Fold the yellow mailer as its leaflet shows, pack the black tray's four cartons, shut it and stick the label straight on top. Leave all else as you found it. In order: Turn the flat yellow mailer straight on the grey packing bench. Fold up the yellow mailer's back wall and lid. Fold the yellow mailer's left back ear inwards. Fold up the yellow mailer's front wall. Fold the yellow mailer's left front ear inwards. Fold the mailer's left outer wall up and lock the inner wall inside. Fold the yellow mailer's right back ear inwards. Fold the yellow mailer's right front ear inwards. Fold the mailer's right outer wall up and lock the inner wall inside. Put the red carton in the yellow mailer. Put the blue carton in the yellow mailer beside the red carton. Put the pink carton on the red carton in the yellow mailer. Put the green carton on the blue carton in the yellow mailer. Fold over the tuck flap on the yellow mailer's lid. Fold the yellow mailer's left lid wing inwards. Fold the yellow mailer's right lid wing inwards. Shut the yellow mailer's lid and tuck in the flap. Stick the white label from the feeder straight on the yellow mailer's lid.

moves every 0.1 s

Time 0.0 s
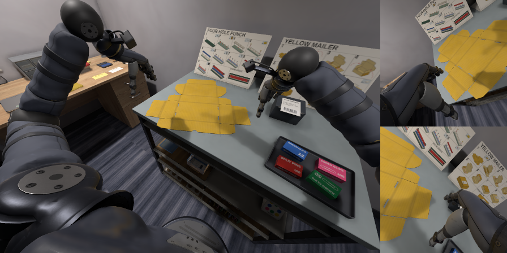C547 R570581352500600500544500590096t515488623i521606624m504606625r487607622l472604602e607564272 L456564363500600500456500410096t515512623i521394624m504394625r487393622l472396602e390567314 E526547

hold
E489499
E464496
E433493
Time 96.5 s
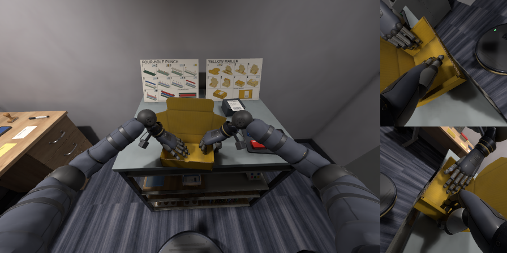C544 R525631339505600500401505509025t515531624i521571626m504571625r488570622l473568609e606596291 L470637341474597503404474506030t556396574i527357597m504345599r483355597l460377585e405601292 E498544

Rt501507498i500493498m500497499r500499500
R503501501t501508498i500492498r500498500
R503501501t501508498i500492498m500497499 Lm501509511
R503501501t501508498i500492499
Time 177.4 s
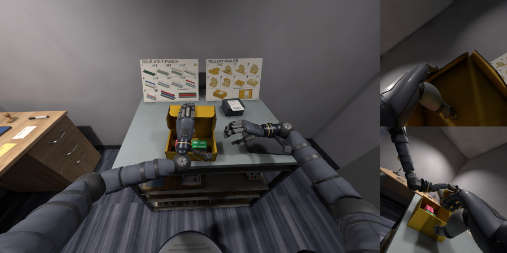C544 R546613345425566503434425503050t515514625i521579626m504580626r488580622l473582610e613607271 L502599367511525596497597475096t515512623i521393624m504394625r488393622l473401605e418611291 E498544

Ll499497498
R500502502500500499500 Ll499496498
Ll499495497
R500501502 Lr500504500
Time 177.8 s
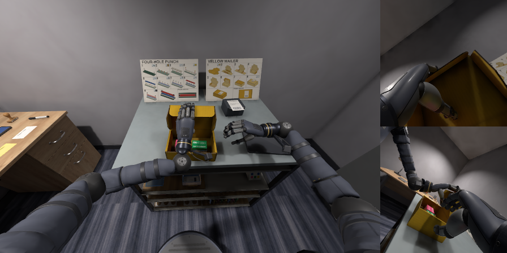C544 R546613345426567503433426502050t515514625i521579626m504580626r488580622l473582610e613607271 L502599368511525596497597475096t515512623i521393624m504394625r487393622l472398604e418611291 E498544

Ll499497498
R499501502t500505500i500495500m500495500r500496500l500497500
R494503502r500495500l500490500 Ll499496498
R486506501t499505500i500494500m500495500r500495500
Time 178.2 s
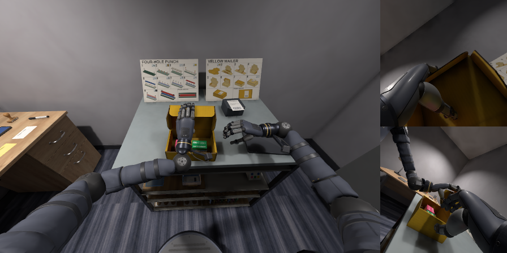C544 R544614345426567503433426502042t516518625i521575626m504575626r488576622l473576610e613607271 L502600368511525596497597475096t515512623i521393624m504394625r487393621l472396603e418611291 E498544

R478514501t499505500i500494500m500495500r500494500l500497500 Ll499496497
R475522502500499500500t500505500i500495500m500495500r500494500l500498500
R482524502t500502500i500499500m500499500 L500508504496500501500r500504502
R492521502t500506498i500496499m500498499e494505500 L500505503493500501500
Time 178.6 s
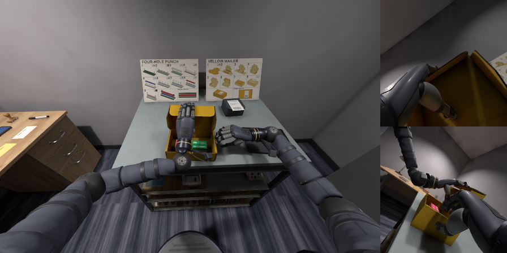C544 R536621345426567502433426502033t515522625i521570626m504571626r488570622l473573610e608611272 L502599368511526596497597474096t515512623i521393624m504394625r487393621l472396602e418611291 E498544

R500517502t500502500i500499500m500499500 L499503488484499501500
R502513501t500501500 L498502470475499502500i500515503e493502495
R501509500 L497504461470502501500r500503501e493501496
R500508501499500499500m500496500 L497507462468504499500l500498499e496500498
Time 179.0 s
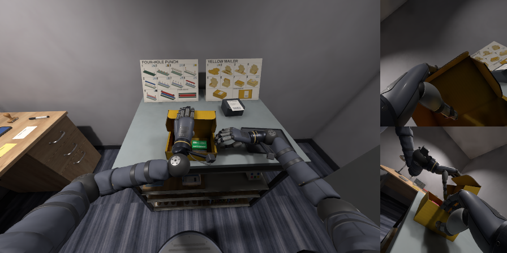C544 R536625345425566503434425501033t515524625i521572626m504574626r488569622l473572610e607612272 L501599355512556582496583444096t515512623i521396624m504398626r487396623l472396603e416611291 E498544

R499507501m500494499 L498510466468506497500r500502500l500499499e498500499
Ri500496499m500493499 L500508468469507496500m500498500r500498499l500499500e499499501
Rm500492499 L500506469469508496500m500493499r500497499e501497504
Rm500491498 L501504472470509498500m500493499r500497499e503495506
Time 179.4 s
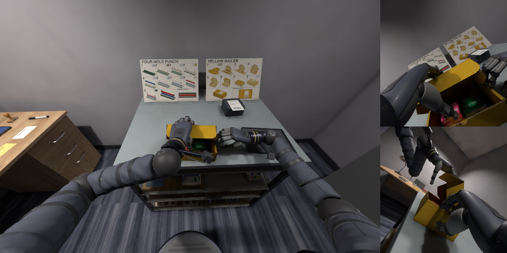C544 R536625345425566503434425501033t515524625i521571626m504574626r488569622l473572610e607612271 L501602339523585548493551414096t515512623i521405626m504397626r487394622l472395602e415610290 E498544

Ri500495499m500490498 L500502476471510501500e504491510
Rm499490498 L498500480473511504500m500498500e504487512
Ri500495499m499489498 L496500485477510506500
Rm500488498 L497500491483509506500
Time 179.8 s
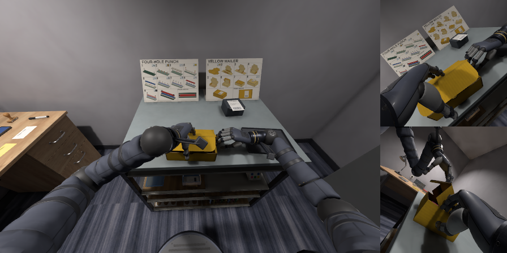C544 R536625345425566503434425501032t515524625i521570625m503573626r488569622l473572610e607612271 L500602330522597512478517404096t515512623i521405626m504394625r487393622l472395602e417606295 E498544

Ri500495499m500488497 L498500496490506504500
Rm500487497
Ri500495499 L500501500
Rm500486496
Rm501486496
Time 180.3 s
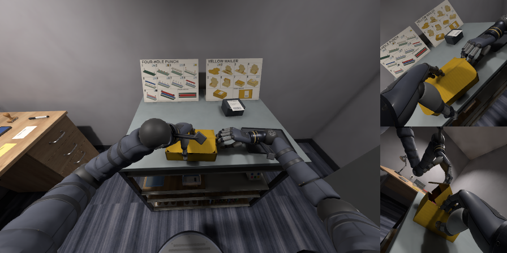C544 R536625345425566503434424501031t515524625i521569625m504572626r488569622l473572610e607612271 L499602329520598506474511404096t515512623i521405626m504394626r487393622l472395602e418604296 E498544

hold
Ri501495500m501486496
Rm500485496 Li499503501
Rm500485495
Ri500495499m500485495
Rm501484494
Li500502500
Li500501500
Ri499496499m500484494
Li500501500
Rm500483494 Li500501500
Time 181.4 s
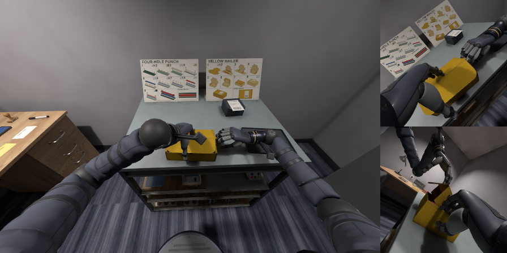C544 R536624345424565503435424501030t515524625i521568625m504571626r488569622l473572610e607612272 L499602329520598506474511404096t515512623i521405627m504394626r487393622l472395602e418604296 E498544

Li501500500
Li500501500
Ri499497500m501483494
Rm501483493
Rm501482493
Li500502501
Ri500498499
Li500501501
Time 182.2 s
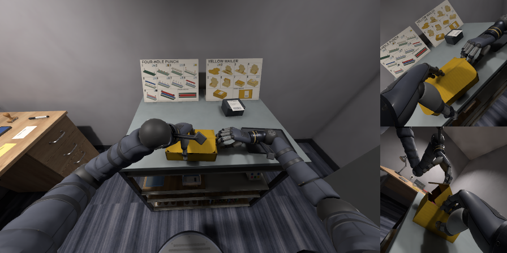C544 R536624345424565503435424501030t515524625i521568625m504571626r488569622l473572610e607612272 L499602329520598506474511404096t515512623i521404627m504394626r487393622l472395602e418604296 E498544

Li499500500
Rm501481493
Li500498499
Ri500499500 Li500495498
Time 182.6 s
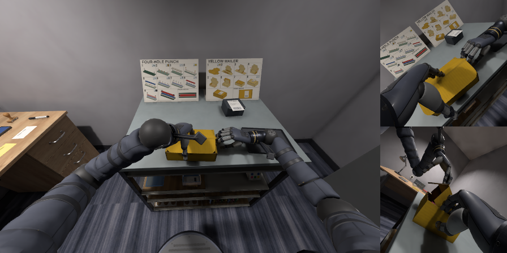C544 R536624345424565503435424501030t515524625i521568625m504570625r488569622l473572610e607612272 L499602329520598506474511404096t515512623i520405627m504394626r487393622l472395602e418604296 E498544

Rm501481492 Li500492498
Li501490497
Li501490497
Li501493497
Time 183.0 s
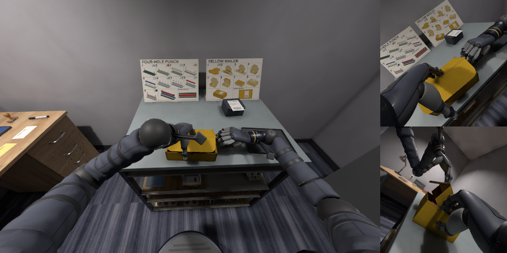C544 R536624345424565503435424501030t515524625i521568625m504570625r488569622l473572610e607612272 L499602329520598506474511404096t515512623i521398625m504394626r487393622l472395602e418604296 E498544

Ri501500500m501480492 Li500494497
hold
Li500495498
hold
Ri499501501
Li500499500
Rm500479492 Lt503487502
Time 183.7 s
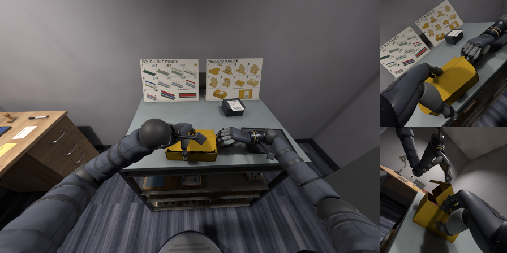C544 R536624345424565503435424501030t515524625i521568626m505570625r488569622l473572610e607612272 L499602329520598506474511404096t515512623i521393624m504393625r487393622l472395602e418604296 E498544

Lt504476502
Lt505463503
Lt504462498
Ri500502500 Lt503467496
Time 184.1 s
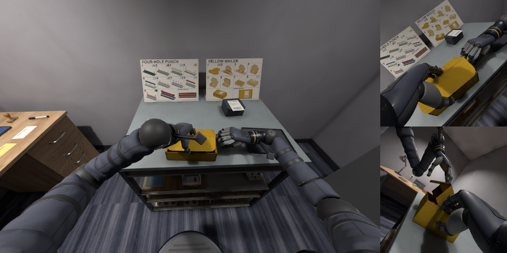C544 R536624345424565503435424501030t515524625i521568626m504570625r488569622l473572610e607612272 L499602329520598506474511404069t520477626i521393624m504393625r487393622l472395602e418604296 E498544

Lt503471493
hold
hold
Rm501478491
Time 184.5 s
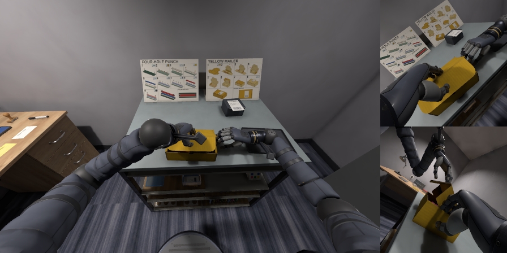C544 R536624345424565503435424501030t515524625i521570625m504570625r488569622l473572610e607612272 L499602329520598506474511404041t523449620i521393624m504393625r487393622l472395602e418604296 E498544

hold
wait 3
Rm500478491 L502501502
hold
Ri501500500 L502502502
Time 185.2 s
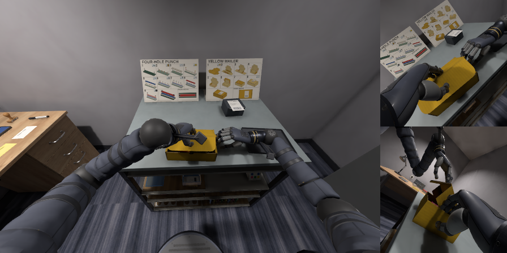C544 R536624345424565503435424501030t515524625i521570626m503570625r488569622l473572610e607613272 L500602329520598506474511404040t523448619i521393624m504393625r487393622l472395602e418604297 E498544

Rm501478491 Lm500501500
Ri500499500
hold
L499503502503499499500
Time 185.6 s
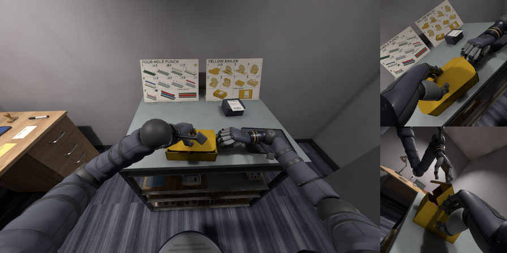C544 R536624345424565503435424500030t515524625i521570626m503570625r488569622l473572610e607613272 L500602329520598507474512404040t523448619i521393624m504393625r487393622l472395602e418604297 E498544

L496506502508498498500
L495510502514497496500
Rm502477492 L497513503519496494500
L499515503522496494500
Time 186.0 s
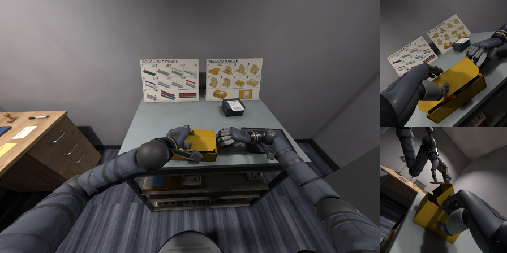C544 R536624345424565503435424500030t515524625i521570626m503569625r488569622l473572610e607613272 L498606330526592530480535409040t523448619i521393624m504393625r487393622l472395602e412610289 E498544

L500516505523496494500t499499499
Rm502478491 L501517509520497494500t498497497
L501519513516497495500t497497497e489512475
L501522512515498497500t496497497
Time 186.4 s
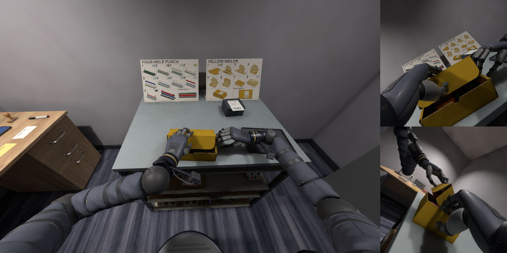C544 R536624345424565503435424501030t515524625i521569626m504569626r488569622l473572610e607613272 L499612334531577555488561422037t523445616i521393624m504393625r487393622l472395602e406617276 E498544

L500526506516499499500t496496496
L500526500515500500500t496497497
Rm501478490 L500523497513500501500t496497498
L500516498508500501500t496498501
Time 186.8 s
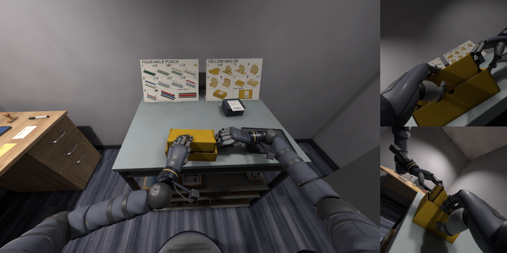C544 R536624345424565503435424501030t515524625i521569626m504569626r488569622l473572610e607613272 L499621333530564570487576436036t519443614i521392623m504393625r487393621l472395602e403622265 E498544

L500509500503500500500t496500503
Rm501479490
Lt498507505
Lt498510505
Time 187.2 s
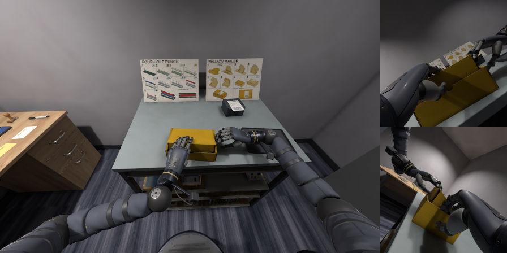C544 R536624345424565503435424501029t515524625i521569626m505568625r488569622l473572610e607613272 L498622333531563571488577437037t517444617i521392623m504393625r487393621l472395602e403623263 E498544

L501501503t500509504
Lt501505501
Rm500480492 Lt502500498
L503500499495501502500t503499498
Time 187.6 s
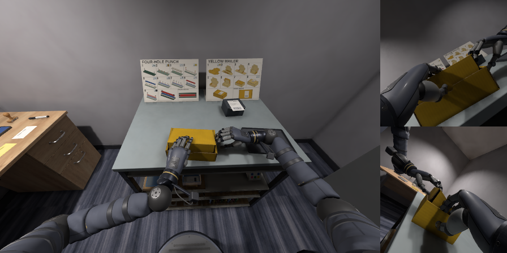C544 R536624345424565503435424501029t515524625i521569626m506568625r488569622l473572610e607613272 L498622333530564571487576436041t518449618i521393624m504393625r487393621l472395602e403623263 E498544

Rm499480492 L507497495489503505500t504495496e502494516
L508494492483504508500t504491494e504490526
Rm499481493 L506495490478505510500t500496499e507487531
L503497491476505512500t496501503e510485533
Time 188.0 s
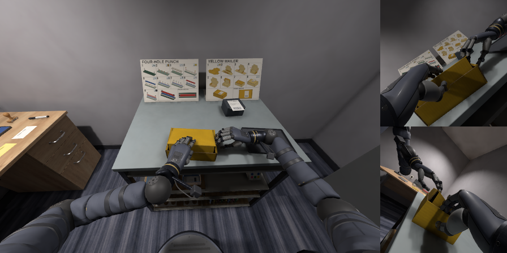C544 R536624345424565503435424501029t515524625i521569626m505569625r488569622l473572610e607612272 L500620329525583550476555420036t521443615i521392623m504392625r487393621l472395602e405619272 E498544

L502500494481503509500t495504505e510489525
Rm500481493
hold
hold
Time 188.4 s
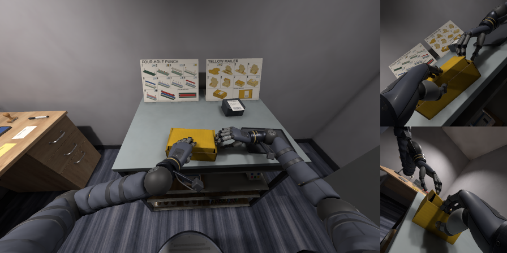C544 R536624345424565503435424501030t515524625i521569626m504569625r488569622l473572610e607612272 L500620327521590539471544415040t516447619i521392623m503391625r487393621l472395602e407616279 E498544

R501501501500500500500m500481493 L501501501
hold
Rm500484493
Rm500497499
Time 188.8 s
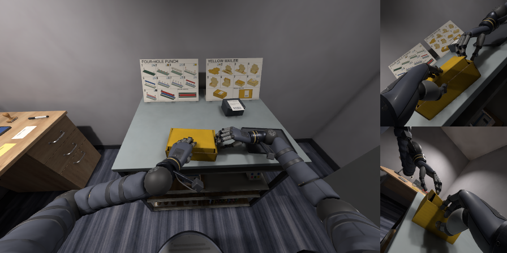C544 R536624345424565503435424501021t515524625i521570626m504551618r488569622l473572610e607613271 L500620327521590539471544415039t516447619i521393624m504392625r487393621l472395602e407616278 E498544

R500500500m500514506
R500502500499500499500m500517507 L500500501503500499500
R501507500498500498500m500512504 L501499502510499496500
R501509500498500497500 L502498500507499497500
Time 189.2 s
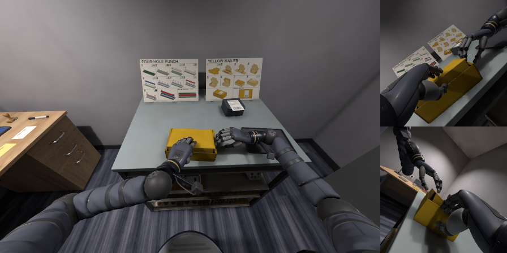C544 R536625345425566502434425502030t515524625i521573626m504566624r488570622l473572610e607612271 L500620327523586546474551418038t516447619i521393624m504394625r487393621l472395602e406617276 E498544

Ri500496499m500506501 L500499497493500504500
R499502499500500499500i500494499m500506501r500499499 L499500497482501510500
R499493498500501499500i500493499 L499501497478502512500
R501481498499504496500i500492499 L499503497481502511500e517487525
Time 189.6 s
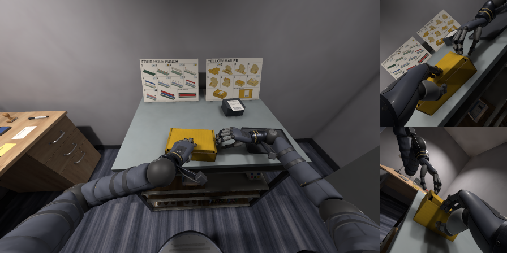C544 R537623344426568503433426504030t515524625i521569625m504571625r487570621l473572610e608612270 L500620325512596524467526409039t516447619i521393624m504393625r487393621l472395602e411615283 E498544

R502470500498509490500i500496499m499504501 L500505498487501508500
R502468501497514484500i500501500m500499500 L500505498493500505500
R501474503495516478500m500497500
R502480505495517477500i500503501 L499498500499500500500
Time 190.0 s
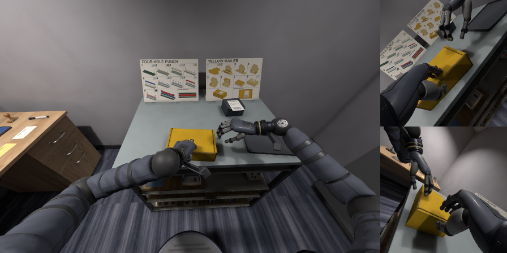C544 R538612346449585512418447523030t515524625i521568625m504570626r487570621l473572610e618601269 L499622324506599515466516408040t516447619i521393624m504391625r487393621l472395602e415612288 E498544

R503484508495518480500 L499490501499500497500
R510488514495519484500 L496483504498502497500
R522491524495520489500 L489481509495507500500
R533493534496520493500e504484507 L480483516492514504500
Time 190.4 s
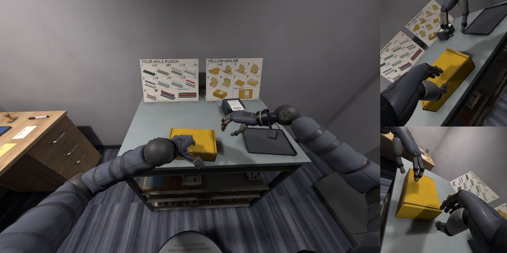C544 R546608354472595516419468549030t515524625i521570626m504569626r487570621l473572610e624589273 L496615327507599509459511410038t516447619i521393624m504394625r487393621l472395602e413609290 E498544

R540495540497518496500 L471486525490521507500
R542497542498516497500 L469489531490526509500
R542498543498515497500 L475491533492528509500
R542498544499515498500 L484494533493529509500
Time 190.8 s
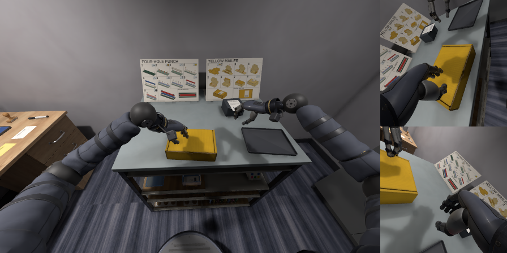C544 R565606372481596518432473569030t515524625i521570626m504569626r487570621l473572610e623585277 L484610339495600495428493431038t516447619i521393624m504394625r487393621l472395602e404597294 E498544

R541498545500517499500 L490496533494530509500
R534499542501519500500 L494498532496531508500
R521500534502521501500 L495500532497531507500
R510504524506522502500 L496501529497528506500
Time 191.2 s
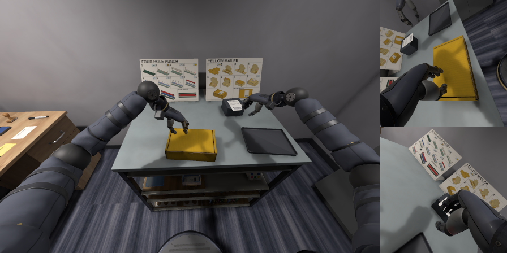C544 R577606389486596525455471585030t515524625i521570626m504569626r487570621l473572610e619584283 L481610353480598494407479470038t516447619i521393624m504394625r487393621l472395602e410587302 E498544

R503510513513523504500 L498501523498523504500
R500516506519521506500 L499500516500516503500
R496517503523517507500 L500500507501508501500
R495517504526514507500e476559475
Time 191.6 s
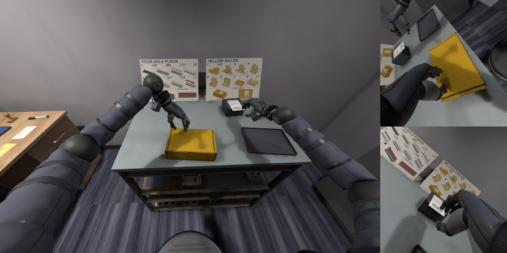C544 R577612394489583554483445582030t515524625i521570626m504569626r487570621l473572610e619594276 L480610359476597497403476489038t516447619i521393624m504394625r487393621l472395602e417583307 E498544

R495519506528510506500e457573475 L499501500500500500500
R499522506527508505500e447569477
R501520505524505503500
R501516503517503501500
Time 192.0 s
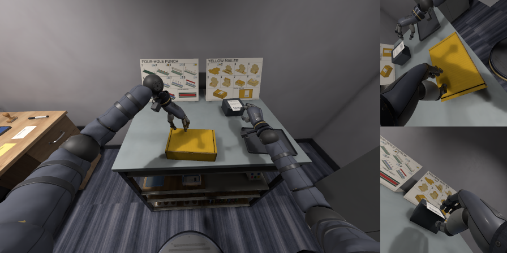C544 R577618397490557581494418557030t515524625i521570626m504569626r487570621l473572610e600620267 L480610359476597497404476489038t516447619i521393624m504394625r487393621l472395602e417583307 E498544

R500508501509501500500
hold
R500500500
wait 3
L499499499
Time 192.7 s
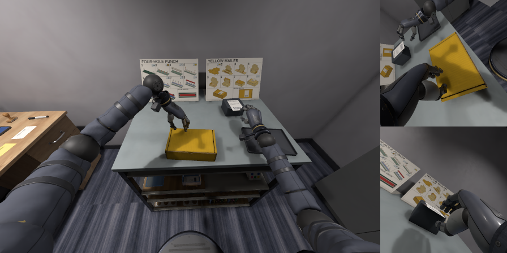C544 R577619397491553584495415553030t515524625i521570626m504569626r487570621l473572610e595624266 L480610359476597497404476489038t516447619i521393624m504394625r487393621l472395602e417583307 E498544

hold
L499500499
hold
hold
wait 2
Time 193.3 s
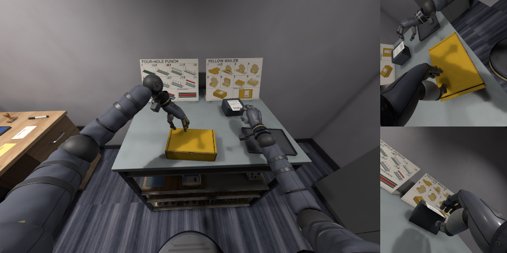C544 R577619397491553584495415553030t515524625i521570626m504569626r487570621l473572610e595624266 L480610359476597497404476489038t516447619i521393624m504394625r487393621l472395602e417583307 E498544

Re503498500
hold
Re506496500
hold
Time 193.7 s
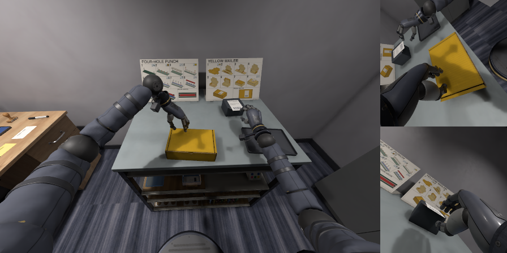C544 R577619397491553584495415553030t515524625i521570626m504569626r487570621l473572610e596623266 L480610359476597497404476489038t516447619i521393624m504394625r487393621l472395602e417583307 E498544

Re506495501
hold
Re508495501
Re509494501
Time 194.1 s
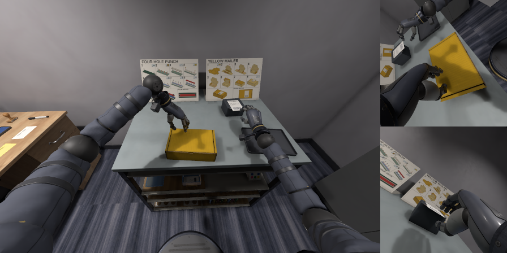C544 R577620397491553584495415553030t515524625i521570626m504569626r487570621l473572610e599621267 L480610359476597497404476489038t516447619i521393624m504394625r487393621l472395602e417583307 E498544

Re510493501 L500499500
Re510492502
Re512490502
Re514487503
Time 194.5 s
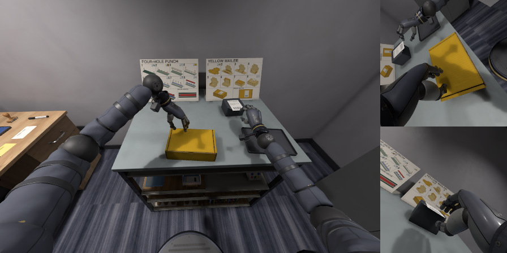C544 R577619397491553584495415553030t515524625i521570626m504569626r487570621l473572610e603617267 L480610359476597497404476489038t516447619i521393624m504394625r487393621l472395602e417583307 E498544

Re517483504
Re519479506
Re520476508
Re519474509
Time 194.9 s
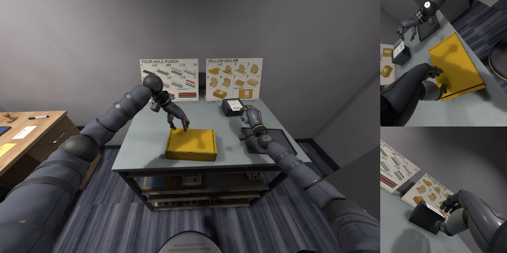C544 R577619397491553584495415553030t515524625i521570626m504569626r487570621l473572610e611609270 L480610359476597497404476489038t516447619i521393624m504394625r487393621l472395602e417583307 E498544

R499500500e518472511
Re515471512
Re513471512
Re510472512
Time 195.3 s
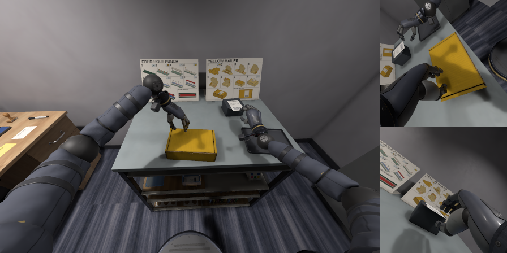C544 R577619397491553584495415553030t515524625i521570626m504569626r487570621l473572610e618597275 L480610359476597497404476489038t516447619i521393624m504394625r487393621l472395602e417583307 E498544

Re508475512
hold
hold
R500500499
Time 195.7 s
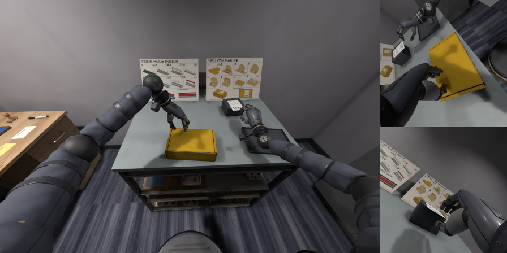C544 R577619397491553584495415553030t515524625i521570626m504569626r487570621l473572610e620590278 L480610359476597497404476489038t516447619i521393624m504394625r487393621l472395602e417583307 E498544

hold
R500500500
R499501504 Lt499530506i500507502m500507500r500507500l500503502
R498502512 Lt499541506i500512502m500512500r500512500l500507504
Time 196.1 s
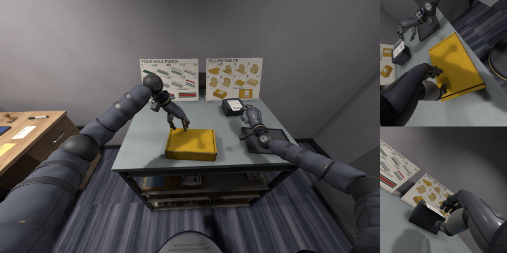C544 R577619398491553584495415553030t515524625i521570626m504569626r487570621l473572610e619591278 L480610359476597497404476489042t516452621i521394624m504395625r487395622l472396602e417583307 E498544

R498501520500501500500e488502515 Lt499536504m500512500r500512500l500507504
R498501525 Li500512500m500512500r500512500l500508504
R498500525 Li500510500m500512500r500512500l500510504
R498500522 Li500510500m500511500r500511500l500511503
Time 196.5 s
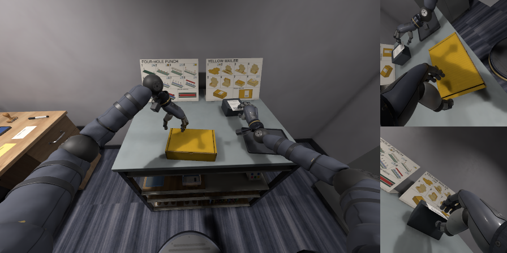C544 R576620408491553584495415553030t515524625i521570626m504569626r487570621l473572610e613592285 L480610359476597497404476489061t515487625i521411626m504412625r487411622l472406608e417583307 E498544

R499499516 Li500504500m500505500r500505500l500510502
R499500507 Li500504500m500503500r500503500
Lt500502500i500499500m500501500
Lt500496500i500502500m500502500
Lt500500499i500501500m500501500
